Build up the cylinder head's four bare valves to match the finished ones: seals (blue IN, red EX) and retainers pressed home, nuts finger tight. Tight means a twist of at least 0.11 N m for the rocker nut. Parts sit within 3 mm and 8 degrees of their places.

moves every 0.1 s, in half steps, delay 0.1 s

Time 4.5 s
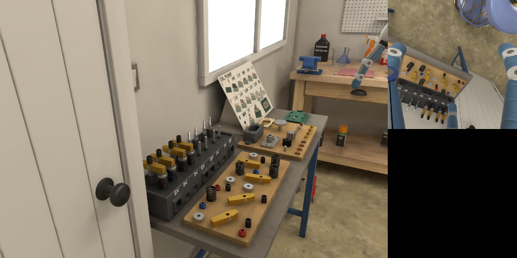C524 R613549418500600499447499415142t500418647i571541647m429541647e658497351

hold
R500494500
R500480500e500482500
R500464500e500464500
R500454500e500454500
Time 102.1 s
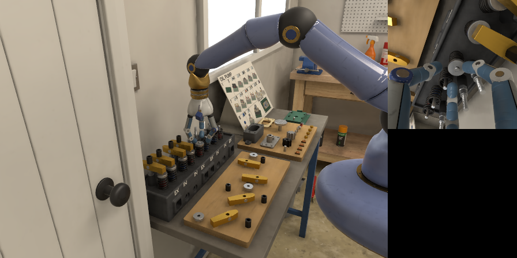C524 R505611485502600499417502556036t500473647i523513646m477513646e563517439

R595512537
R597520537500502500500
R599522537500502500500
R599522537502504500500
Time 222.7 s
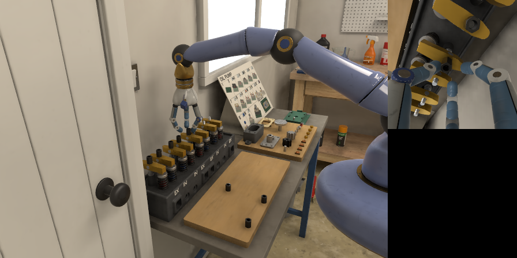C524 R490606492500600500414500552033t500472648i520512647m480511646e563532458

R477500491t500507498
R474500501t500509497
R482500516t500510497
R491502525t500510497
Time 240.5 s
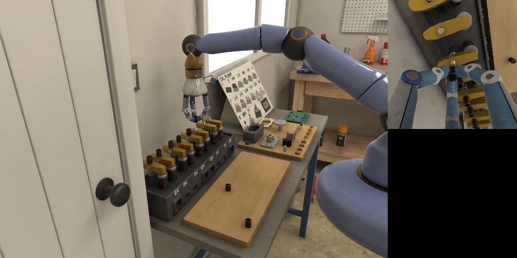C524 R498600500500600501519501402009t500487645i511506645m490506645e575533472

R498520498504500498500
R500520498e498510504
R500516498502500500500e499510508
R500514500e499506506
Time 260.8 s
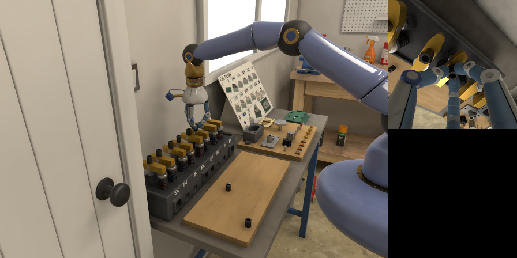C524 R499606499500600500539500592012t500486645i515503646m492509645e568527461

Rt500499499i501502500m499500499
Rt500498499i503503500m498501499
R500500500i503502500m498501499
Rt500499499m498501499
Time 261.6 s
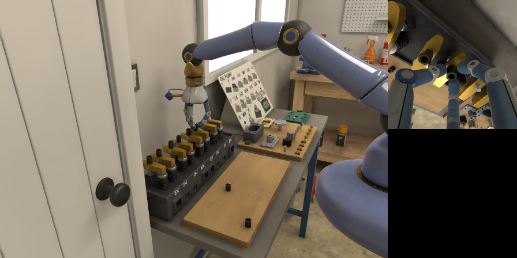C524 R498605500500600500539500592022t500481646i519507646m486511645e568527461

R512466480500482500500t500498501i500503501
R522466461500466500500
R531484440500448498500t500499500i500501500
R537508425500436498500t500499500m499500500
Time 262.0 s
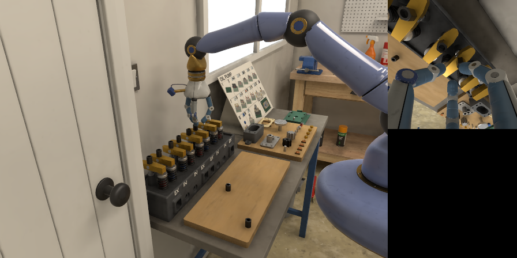C524 R501600494500600501523499597025t500480647i518510647m482511646e572521459

R541524421500430498500
R543528418498428498500
R543528418498428498500e533466490
R541530419498430498500e529472493
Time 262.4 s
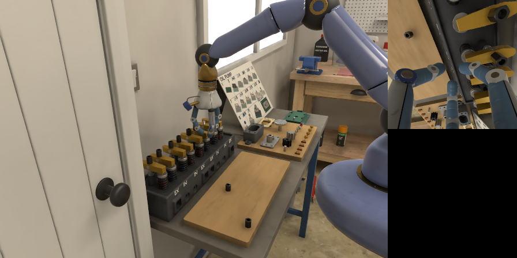C524 R510605477500600501471500596026t500479647i518510647m482511646e580510454

R541532421500430498500e525478491
R541534421500430498500
R538540427498436498500
R533550438498446498500
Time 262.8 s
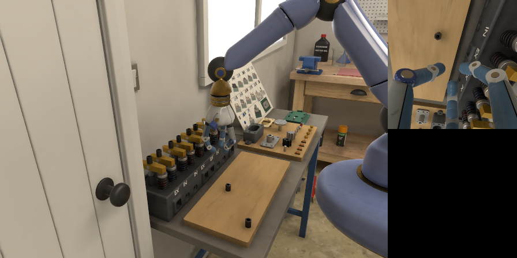C524 R519612460500600501428500569026t500479647i519510647m482510646e586504451

R523556455498460498500
R515558470498474498500
R508548485498488498500
R503534494500496500500
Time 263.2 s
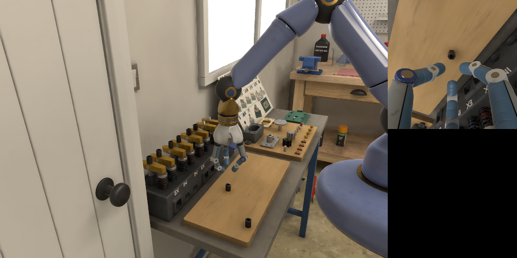C524 R523624451501600500412501547026t500479647i519510647m482510646e584506452

R502516498
hold
R500500502500500500500
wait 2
R500510500
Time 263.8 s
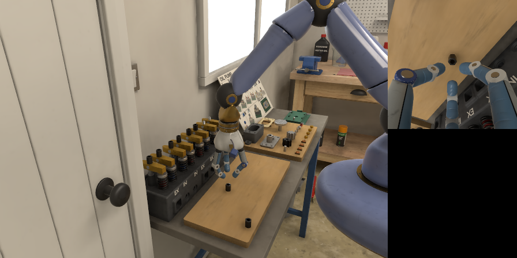C524 R524627451501600500412501547026t500479647i519510647m482510646e581508452

R500526500
R500542500
R500550500
R500542500
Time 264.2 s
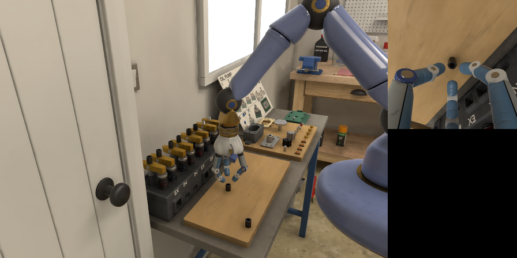C524 R524632451502600500412501547026t500479647i519510647m482510646e579510453

R500528500
R502514500
hold
hold
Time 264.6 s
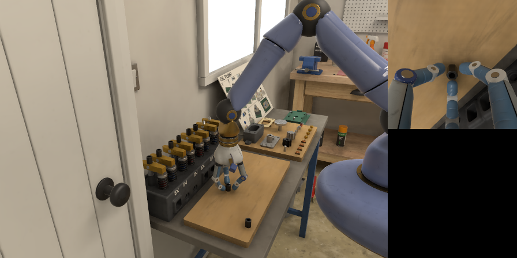C524 R524639451502600500412501547026t500479647i519510647m482510646e575514454

hold
Rt500505500i495497500m504498500
hold
Rt500505500i495497500m504498500
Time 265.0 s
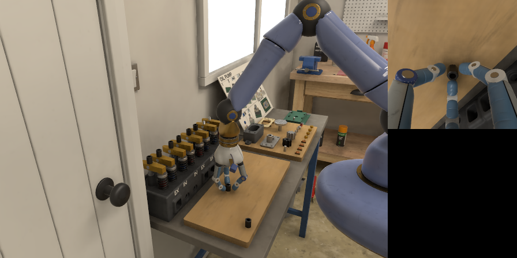C524 R524639451501600500412501547023t500481647i517509647m483510647e575514454

Rt500505500i496498500m504498500
Rt500503498i495497497m504498498
Rt500514492i481489488m518490489
Rt500520488i474485481m525486482
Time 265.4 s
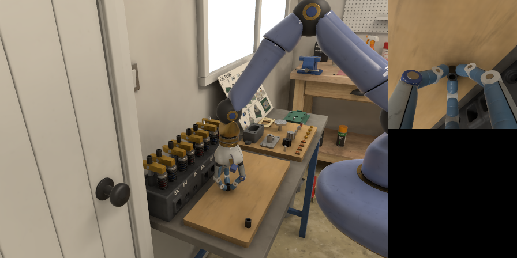C524 R524639451501600500412501547012t500486645i512507646m488507645e575514454

Rt500518490i477487484m522487485
R500494500t500519489i475486482m524486483
R500482500
R500462500m523486483
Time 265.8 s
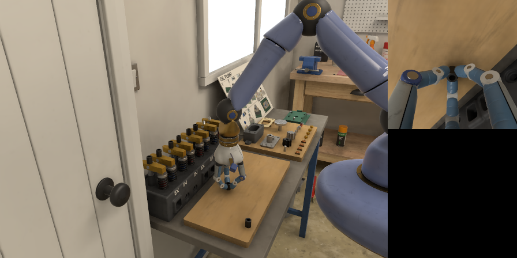C524 R524637451501600500412501547010t500487645i511506645m489507645e576513454

R500438500i476486482e532470496
R497420512500488500500e542468501
R492412531500468500500t500520488i475485481m525486482e545474509
R488422548500452498500t500523486i472484477m527484478e539488520
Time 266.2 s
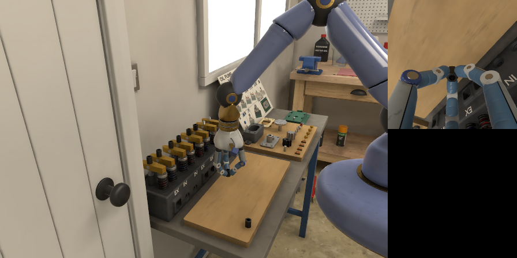C524 R523624453501600501409501541010t500487645i511506645m489506645e582508453

R483442560500440498500t500525484i469482474m530483475e528504531
R482460567500432498500t500526483i468482472m531482473e519518540
R482470569500430500500
R482476569500430500500m531482474
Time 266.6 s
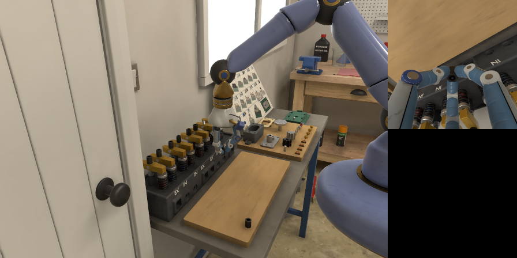C524 R520612465501600500400501497009t500488645i511506645m489507645e589507459

R482478567500430500500t500525484i469482473m530482474
R482478567500430500500
R482476569502432500500
R482476569502430500500
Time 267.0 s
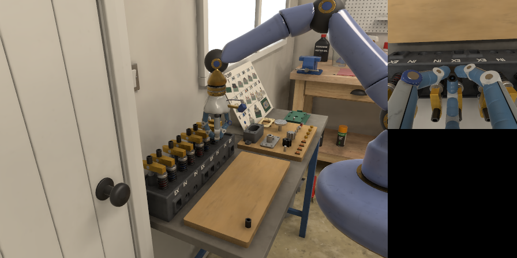C524 R516607480501600500415500448009t500488645i511506645m489507645e590513467

R482476567500430500500
R482476567500430500500t500524484i470482474m530482475
R482476567502432500500e489542527
R481478565502432500500
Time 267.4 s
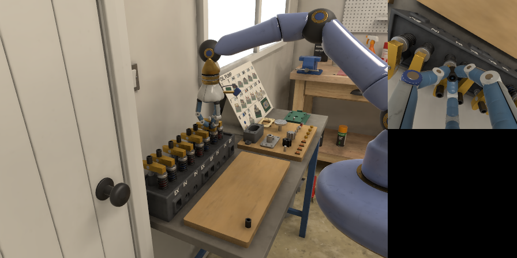C524 R512602494501600499452500412009t500488645i511506645m489507645e589521474

R482480567502430502500
R483484562502434502500
R485488558502438500500
R487496546502450500500
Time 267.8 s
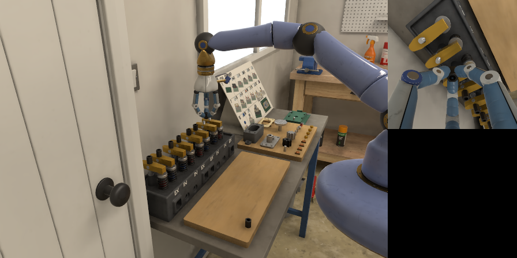C524 R508598509500600500505500400009t500488645i511506645m489507645e583533478

R491506529502468500500
R496510515502484502500
Rt500522487i471483477m528483478
Rt500517491i478486484m521487485
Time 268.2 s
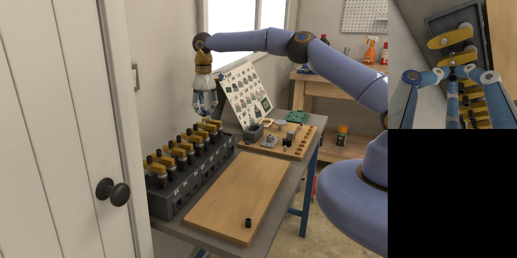C524 R506599514500600500520500402009t500488645i511506645m489507645e580537478

hold
hold
R498506500500500498500t500517490i478487484
R498512498500500496500i478488485m520488486
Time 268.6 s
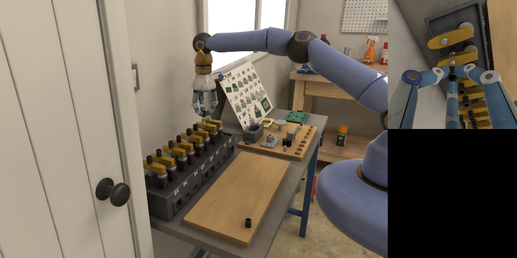C524 R506600514500600500520500402010t500487645i511506645m489506645e580537478

R498518496
R500518498500500498500
R500518500
R500516500
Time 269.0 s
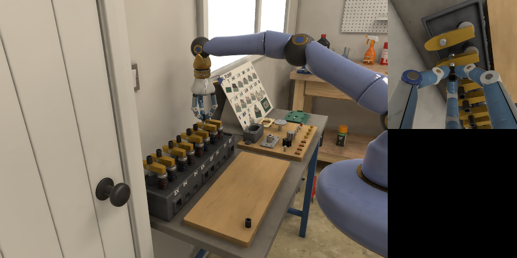C524 R506603513502600500520499402010t500487645i511506645m488506645e579538478

R500514500
R500512500500508500500
R500508500502544500500
R500502500502582502500t500519489i475485482m523486483e500496500
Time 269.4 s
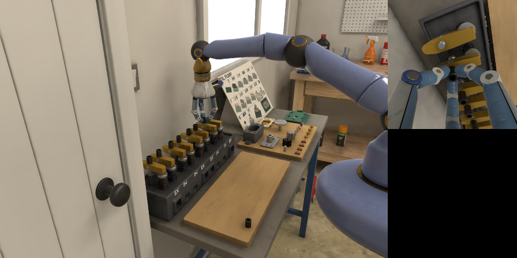C524 R506606513502600500514500401010t500487645i511506645m489507645e579539479

R500502500500600502500t500522487i473484479m526484480
R500502500500604502500t500524485i470483475m528482477
R500500500500606502500
R500500502500606502500
